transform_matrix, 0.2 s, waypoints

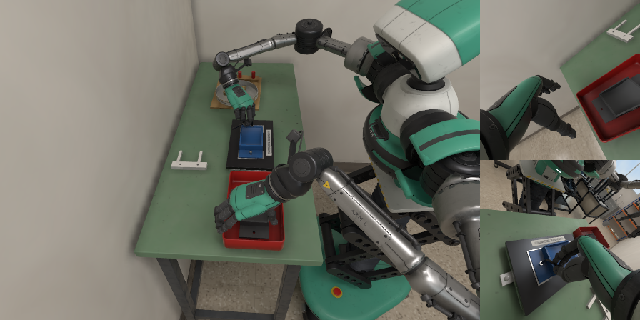R 493 -194 75, -4 5 -100, -66 75 7, 0, tips 15 38 124, 24 54 125, 6 53 126, -10 43 56, -22 41 51. L 463 279 168, 0 0 -100, -100 1 0, 96, tips 15 10 124, 21 -102 125, 4 -104 125, -12 -104 121, -28 -102 104. Base. Camera 448 622 695, 6 -70 -71, -100 -7 -2
right matrix: -0.748 -0.662 -0.045 0.493 -0.663 0.746 0.054 -0.194 -0.002 0.070 -0.998 0.075; gripper: 0.000; thumb: 0.015 0.038 0.124; index: 0.024 0.054 0.125; middle: 0.006 0.053 0.126; ring: -0.010 0.043 0.056; little: -0.022 0.041 0.051
left matrix: -0.012 -1.000 0.002 0.463 -1.000 0.012 0.004 0.279 -0.004 -0.002 -1.000 0.168; gripper: 0.096; thumb: 0.015 0.010 0.124; index: 0.021 -0.102 0.125; middle: 0.004 -0.104 0.125; ring: -0.012 -0.104 0.121; little: -0.028 -0.102 0.104
base: 0.000 0.000 0.000

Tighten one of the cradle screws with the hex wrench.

right matrix: -0.951 -0.309 -0.027 0.498 -0.310 0.948 0.072 -0.206 0.003 0.077 -0.997 0.076; thumb: 0.017 0.054 0.119; index: 0.022 0.047 0.122; middle: 0.005 0.045 0.121
left matrix: -0.012 -1.000 0.003 0.463 -1.000 0.012 0.005 0.279 -0.005 -0.003 -1.000 0.169; thumb: 0.015 0.011 0.124; index: 0.021 -0.103 0.126; middle: 0.004 -0.103 0.126; little: -0.028 -0.103 0.103
